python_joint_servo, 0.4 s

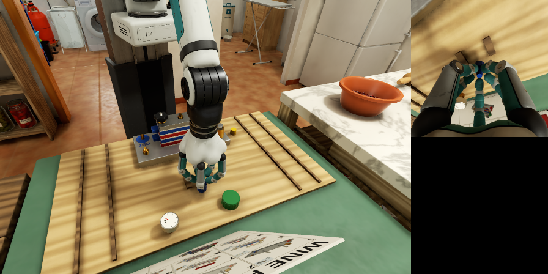R joints 15 55 87 0 38 -10, 631 -155 62, 0 0 -100, 100 -9 0, 20, tips 0 -18 146, 17 -6 146, 11 14 146, -11 15 146, -18 -6 146. Torso joints 754. Base. Camera 914 -370 481, -61 48 -63, 60 80 3
arm.servo_j([0.266, 0.964, 1.519, -0.002, 0.658, -0.176])
arm.gripper.move(0.020)
arm.move_thumb(0.000, -0.018, 0.146)
arm.move_index(0.017, -0.006, 0.146)
arm.move_middle(0.011, 0.014, 0.146)
arm.move_ring(-0.011, 0.015, 0.146)
arm.move_little(-0.018, -0.006, 0.146)
torso.move(0.754)
base.move(0.000, 0.000, 0.000)

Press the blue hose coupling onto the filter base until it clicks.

arm.servo_j([0.266, 0.979, 1.514, -0.002, 0.645, -0.176])
arm.gripper.move(0.022)
arm.move_thumb(0.000, -0.019, 0.147)
arm.move_index(0.018, -0.006, 0.146)
arm.move_middle(0.011, 0.015, 0.147)
arm.move_ring(-0.012, 0.015, 0.146)
